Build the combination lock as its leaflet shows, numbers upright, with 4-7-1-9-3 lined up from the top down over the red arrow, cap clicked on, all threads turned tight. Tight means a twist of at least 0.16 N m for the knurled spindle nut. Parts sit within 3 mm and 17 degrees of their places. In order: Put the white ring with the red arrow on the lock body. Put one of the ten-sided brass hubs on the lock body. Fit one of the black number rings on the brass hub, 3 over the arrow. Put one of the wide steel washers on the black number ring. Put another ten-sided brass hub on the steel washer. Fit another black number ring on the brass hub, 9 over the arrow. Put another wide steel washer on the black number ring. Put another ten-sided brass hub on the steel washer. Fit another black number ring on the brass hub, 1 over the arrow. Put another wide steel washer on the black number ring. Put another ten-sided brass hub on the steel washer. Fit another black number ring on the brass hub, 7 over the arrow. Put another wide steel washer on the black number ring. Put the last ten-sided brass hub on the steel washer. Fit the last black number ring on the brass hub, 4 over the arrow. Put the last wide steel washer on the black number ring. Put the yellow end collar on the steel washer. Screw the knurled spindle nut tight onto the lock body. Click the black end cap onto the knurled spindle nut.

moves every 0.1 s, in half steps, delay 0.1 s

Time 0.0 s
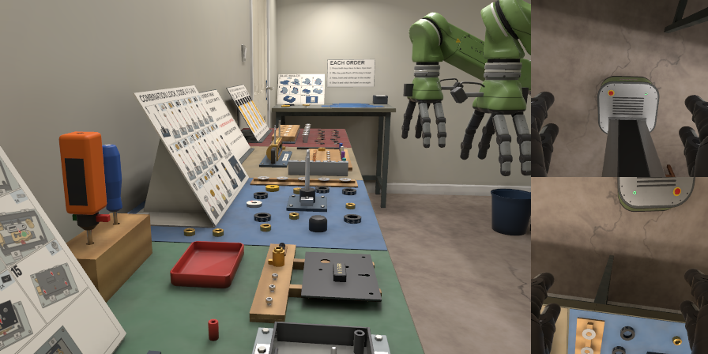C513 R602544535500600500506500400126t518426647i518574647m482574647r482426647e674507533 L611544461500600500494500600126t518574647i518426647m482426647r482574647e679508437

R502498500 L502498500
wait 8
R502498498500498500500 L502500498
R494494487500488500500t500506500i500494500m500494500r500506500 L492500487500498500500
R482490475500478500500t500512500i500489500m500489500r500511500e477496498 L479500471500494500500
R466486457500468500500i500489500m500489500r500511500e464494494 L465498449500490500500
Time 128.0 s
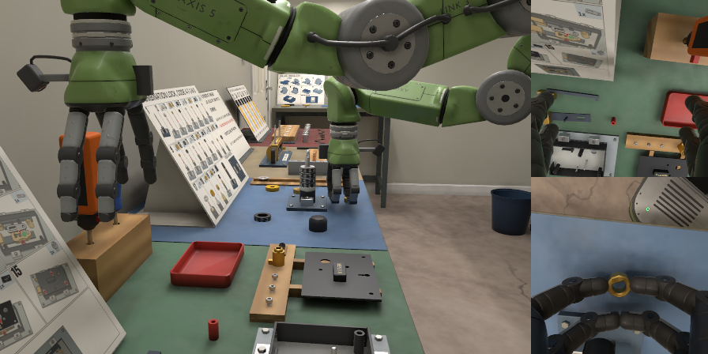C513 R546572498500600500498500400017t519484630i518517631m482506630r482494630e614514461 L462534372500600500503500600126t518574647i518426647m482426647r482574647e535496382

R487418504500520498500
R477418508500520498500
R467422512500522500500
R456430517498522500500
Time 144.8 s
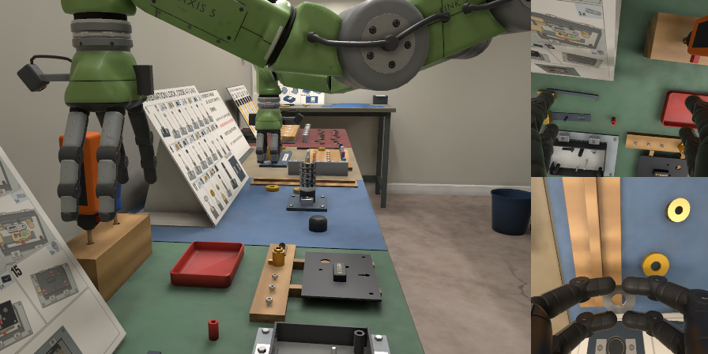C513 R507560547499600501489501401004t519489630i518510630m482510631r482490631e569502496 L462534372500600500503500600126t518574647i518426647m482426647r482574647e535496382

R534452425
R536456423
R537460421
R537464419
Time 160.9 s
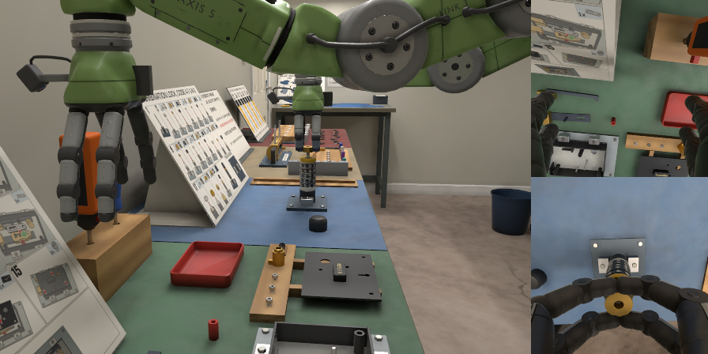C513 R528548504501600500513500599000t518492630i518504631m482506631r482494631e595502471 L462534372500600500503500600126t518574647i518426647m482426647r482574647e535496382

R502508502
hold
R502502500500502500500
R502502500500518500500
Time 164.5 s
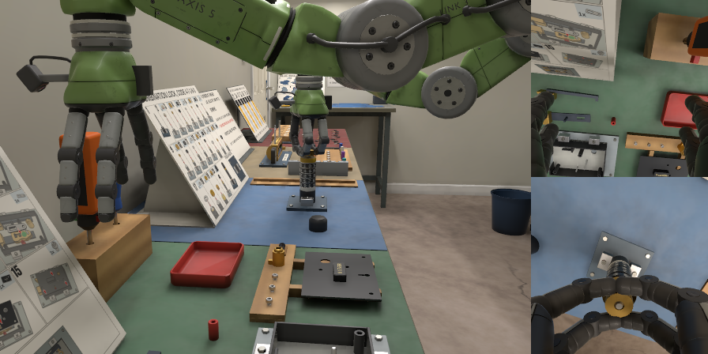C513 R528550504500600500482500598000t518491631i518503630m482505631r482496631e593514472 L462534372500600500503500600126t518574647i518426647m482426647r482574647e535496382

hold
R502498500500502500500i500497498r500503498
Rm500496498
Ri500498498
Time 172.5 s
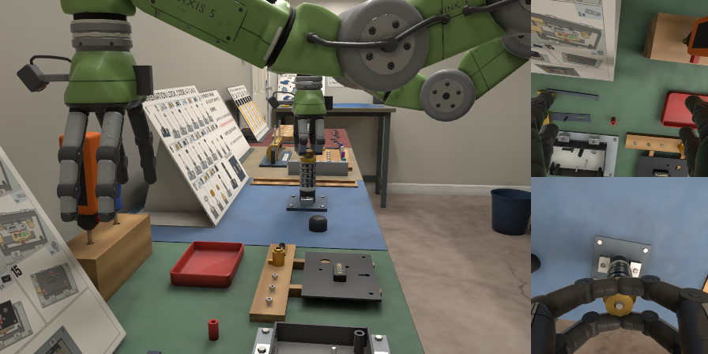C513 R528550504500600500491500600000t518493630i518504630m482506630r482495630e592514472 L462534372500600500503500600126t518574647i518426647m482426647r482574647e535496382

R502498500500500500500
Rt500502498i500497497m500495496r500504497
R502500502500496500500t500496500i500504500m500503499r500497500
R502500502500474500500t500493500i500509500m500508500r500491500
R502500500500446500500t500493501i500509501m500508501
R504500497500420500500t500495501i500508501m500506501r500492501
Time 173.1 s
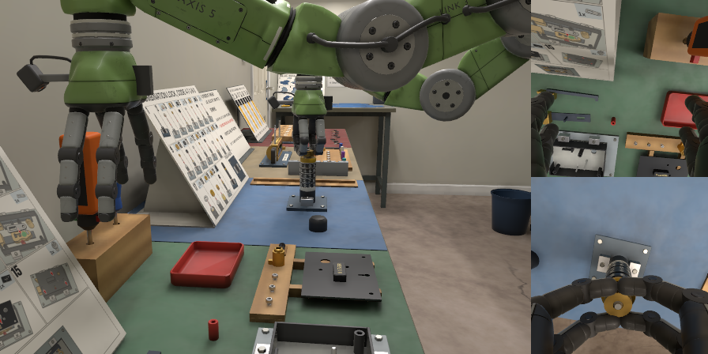C513 R528550504500600500478500598005t518489630i518509630m482510630r482490630e592514472 L462534372500600500503500600126t518574647i518426647m482426647r482574647e535496382

R504500499500402500500i500504501r500496501
R502498500500394500500i500501500
R502498500500394500500r500501500
R502500500498394500500r500501500
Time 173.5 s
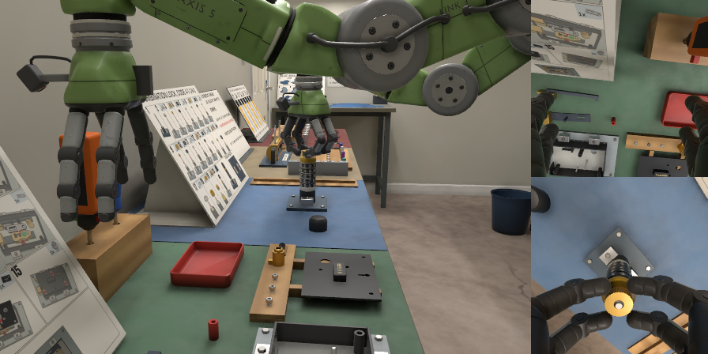C513 R528550504500600500419500558013t518485631i518515631m482514631r482485631e594510471 L462534372500600500503500600126t518574647i518426647m482426647r482574647e535496382

R502500500498392500500
R502498500500392500500
R502498500500394500500
R502498500500394500500
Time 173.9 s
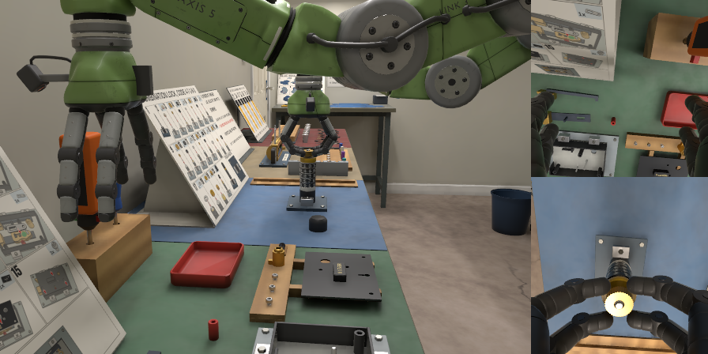C513 R528550504500600500402500481013t518485631i518514630m482514631r482486631e594507471 L462534372500600500503500600126t518574647i518426647m482426647r482574647e535496382

R504500499500394500500
R502500500500394500500
R502500500500394500500
R502498500500392500500
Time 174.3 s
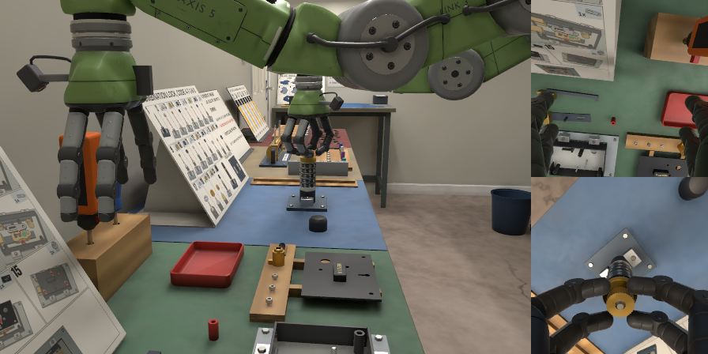C513 R528550504500600500445500417013t518485631i518514630m482514631r482486631e595503470 L462534372500600500503500600126t518574647i518426647m482426647r482574647e535496382

R504498499500392500500
R502498500500394500500e502494500
R502500500500394500500
R502500500500392500500e500500500
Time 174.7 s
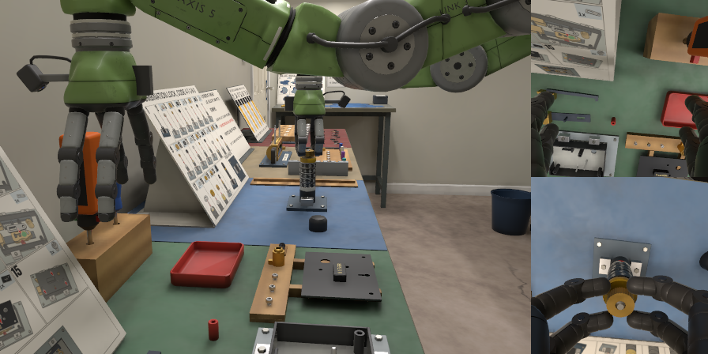C513 R528550504500600500521500402013t518485631i518514630m482514631r482486631e596501470 L462534372500600500503500600126t518574647i518426647m482426647r482574647e535496382

R502498500498392500500e500502500
R502498500498394500500
R502498500500392500500
R504500499500392500500
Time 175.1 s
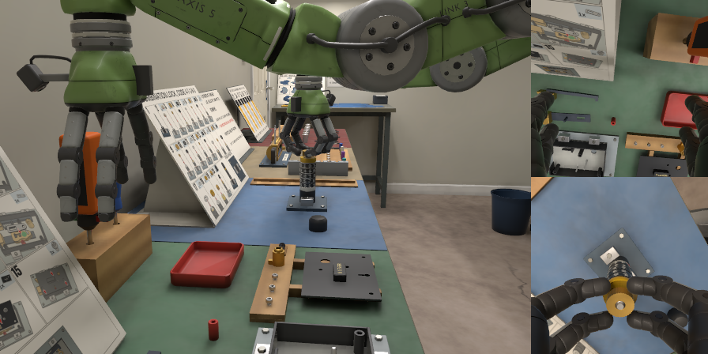C513 R528550504500600500585500448013t518485631i518514630m482514631r482486631e596499470 L462534372500600500503500600126t518574647i518426647m482426647r482574647e535496382

R502500500500394502500
R502498500500394502500
R502498500500394500500
R502498500500392500500
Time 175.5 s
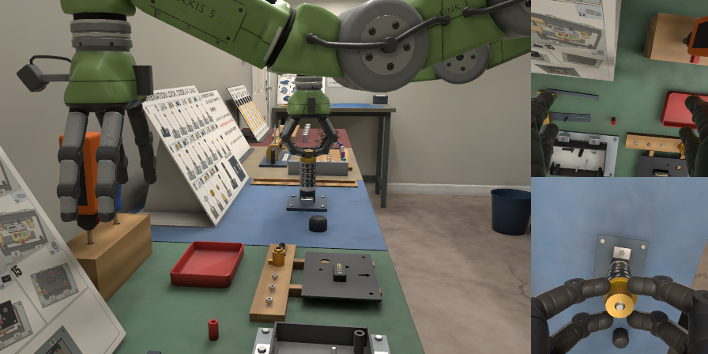C513 R528550504500600500597500526013t518485631i518514630m482514631r482486631e596496470 L462534372500600500503500600126t518574647i518426647m482426647r482574647e535496382

R502500500500394500500t500503500i500497500m500497500r500503500
R502500500500394500500t500505500i500495500m500495500r500505500
R504500499500396500500m500495500r500505500
R504498499498410500500t501504500i500495500m500495500r500505500
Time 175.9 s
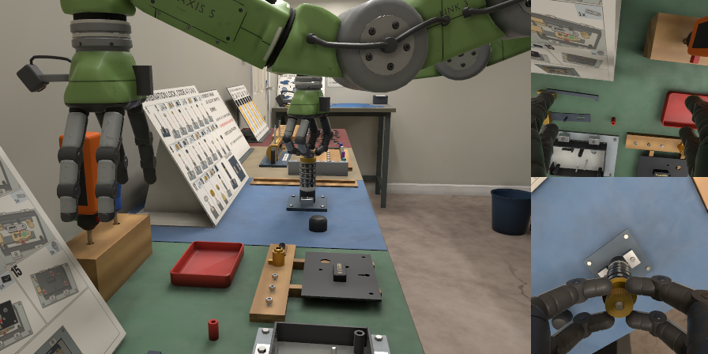C513 R527550504500600501549499587007t518488631i518511631m482511631r482489631e596496470 L462534372500600500503500600126t518574647i518426647m482426647r482574647e535496382

R502498500498434500500t501504500i500495500m500495500r500505500
R502500500500478500500t500504500i500495500m500495500r500505500
R502500500500522500500t500504500i500496500m500499500
R502500500500560500500t500501499i500497499m500497498r500503498
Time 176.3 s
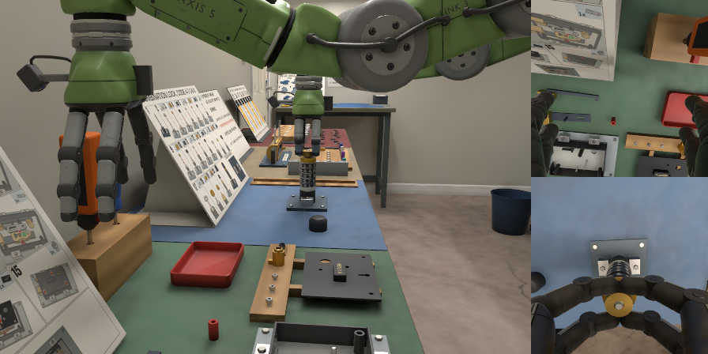C513 R528550504500600500518500598000t519493631i518507631m482507631r482493631e596496470 L462534372500600500503500600126t518574647i518426647m482426647r482574647e535496382

R502500502500584500500t500504497i500493496m500492496r500507496
R502498500500598500500t500506495i500490493m500488493r500510493
R502498500502606500500t500507495i500489493m500487493r500511493
R502498500502608500500t500508495i500489493m500489493r500511493
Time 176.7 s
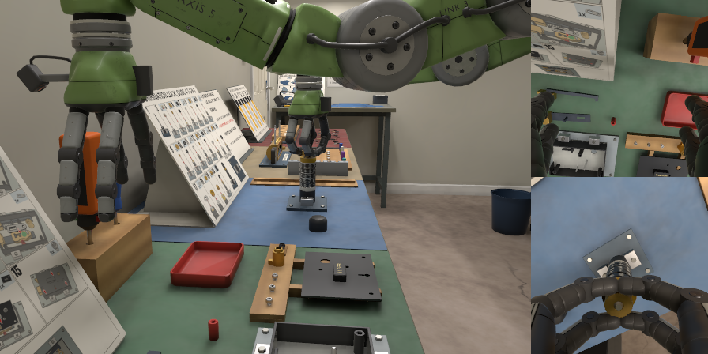C513 R528550504500600500573500568000t519493630i518505630m482505630r482496630e596500470 L462534372500600500503500600126t518574647i518426647m482426647r482574647e535496382

R502498500500608502500i500489493m500488492
R502498500500608502500
R502498500500610500500r500512492
R500498502500610500500
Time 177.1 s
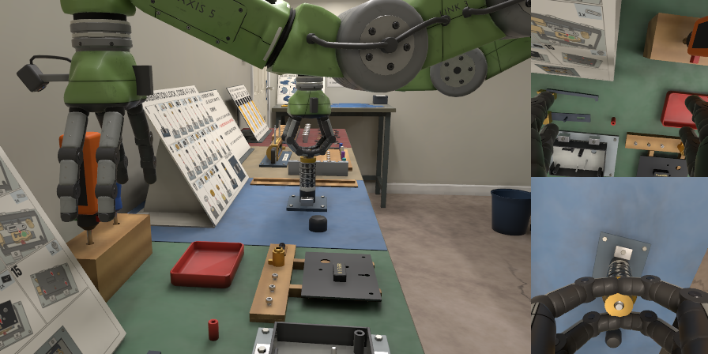C513 R528550503500600500600500494000t519494630i518504630m482505630r482496630e595505470 L462534372500600500503500600126t518574647i518426647m482426647r482574647e535496382

R502498502500608500500
R502498502500608500500
R502498502500608500500
R502498502500608500500
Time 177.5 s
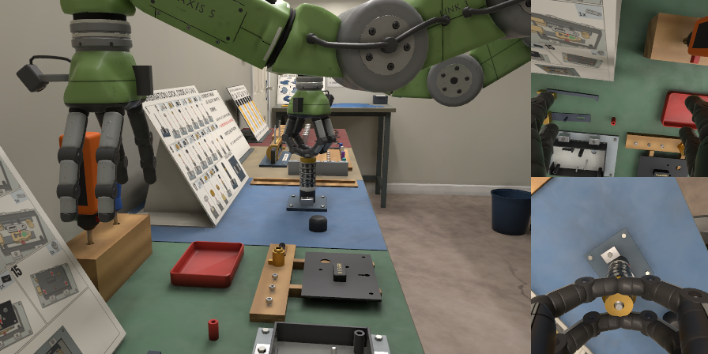C513 R528550504500600500564500423000t519494630i518505630m482505630r482496630e594509471 L462534372500600500503500600126t518574647i518426647m482426647r482574647e535496382

R502498502500608498500e494502503
R502498502500608498500e498494500
R502498502500608500500e500496500
R502498502500610502500i500488493e500500500
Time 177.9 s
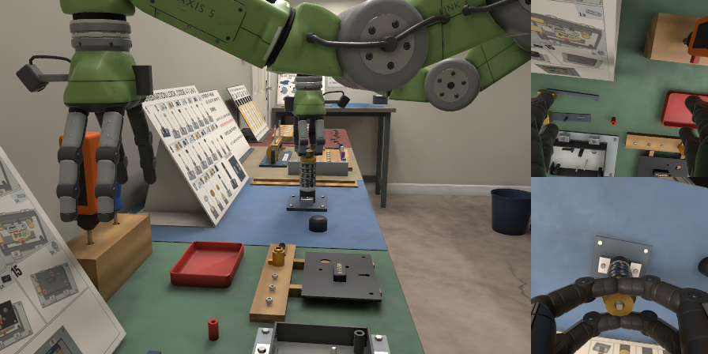C513 R528550504500600500488500401000t519494630i518505630m482505630r482496630e594510471 L462534372500600500503500600126t518574647i518426647m482426647r482574647e535496382

R502498502500610500500e500498500
R502498502500608500500e498498500
R502498502500608500500t500508495e500500500
R502498502500608500500e500500500
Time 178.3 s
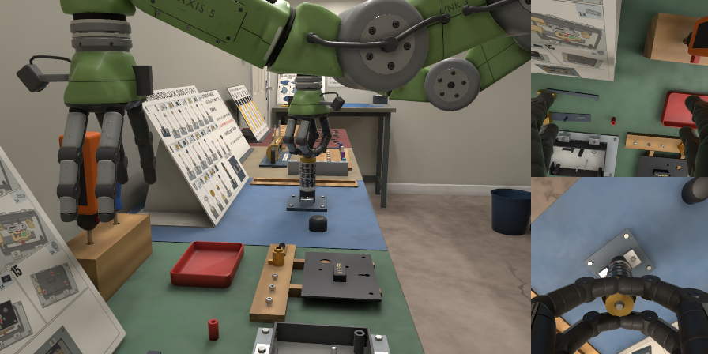C513 R528550504500600500420500441000t519494630i518504630m482506631r482496630e594510471 L462534372500600500503500600126t518574647i518426647m482426647r482574647e535496382

R502498502500608500500e500498500
R502498500500608500500e500498500
R502498500500608502500e500500500
R502498502500608502500e500500500
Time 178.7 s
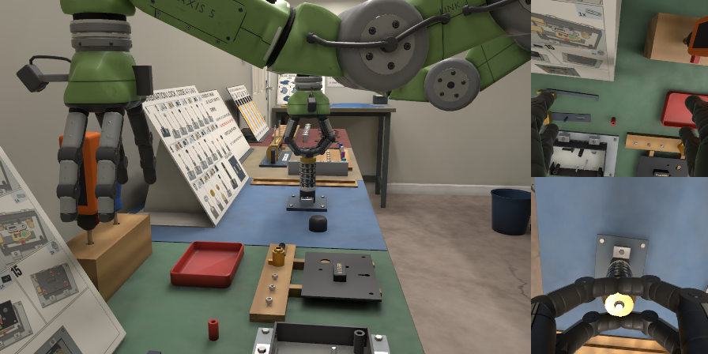C513 R527550504500600500402500518000t519494630i518504630m482506631r482495630e594510471 L462534372500600500503500600126t518574647i518426647m482426647r482574647e535496382

R504498501500610500500
R502498500500610500500e496508503
R502498500500606500500
R504498499500590500500
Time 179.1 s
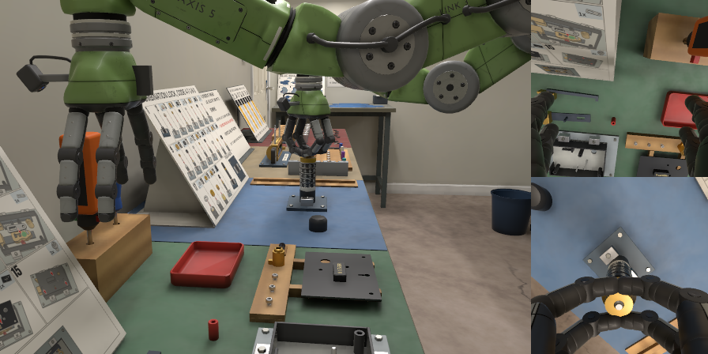C513 R527550504500600500445500584000t519494630i518504630m482505630r482496630e593511471 L462534372500600500503500600126t518574647i518426647m482426647r482574647e535496382

R502498500500570500500
R502498500500538500500
Rt500507496i500490494m500489494r500510494
Rt500506497i500492495m500491495r500508495
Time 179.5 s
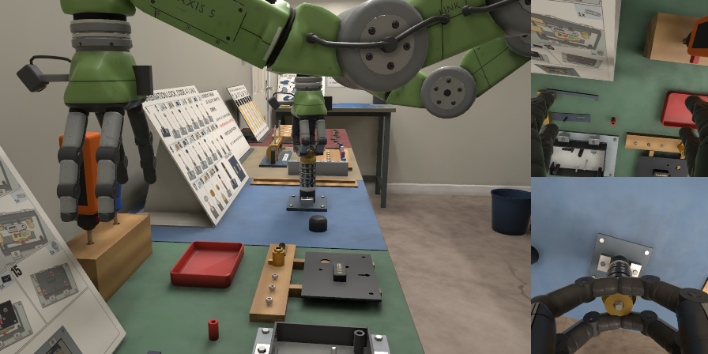C513 R528550504500600500485500599000t519494630i518504630m482505630r482496630e593513472 L462534372500600500503500600126t518574647i518426647m482426647r482574647e535496382

hold
hold
Rt500503497i500496497m500495496r500504496
R502500500500496500500t500497499i500504499m500504499r500496499
R502500500500474500500t500492500i500509500m500509500r500490500
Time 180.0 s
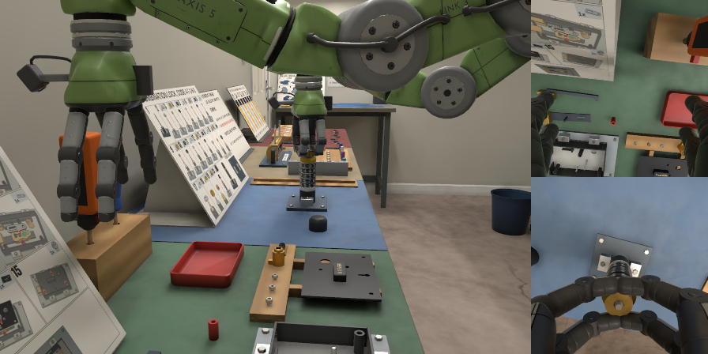C513 R528550504500600500484500599000t519493631i518505630m482505631r482496630e593513472 L462534372500600500503500600126t518574647i518426647m482426647r482574647e535496382

R502498500500448502500i500509501m500510501
R502498500500422500500i500508501m500508501r500491501
R502500500500404500500r500496500
R502500500500396500500i500501500m500501500
